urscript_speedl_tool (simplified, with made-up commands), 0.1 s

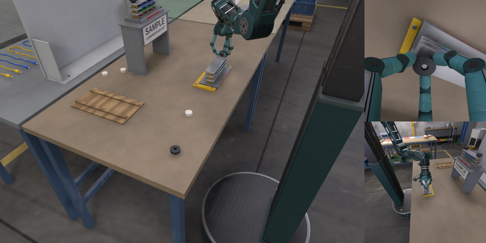R 184 543 1144, 0 100 0, -49 0 -87, 28, tips 0 -23 152, 19 11 151, -20 11 152. Base. Camera 1442, -1 65 76, 100 2 0

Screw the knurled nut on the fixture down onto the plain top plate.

speedl(in_tool([0.000, 0.001, 0.003, -0.01, -0.01, 2.08]), a=5)
rq_move(233)
set_thumb([0.000, 0.017, -0.002])
set_index([-0.007, -0.014, -0.003])
set_middle([0.005, -0.013, -0.002])
set_base([0.000, 0.000, 0.00])
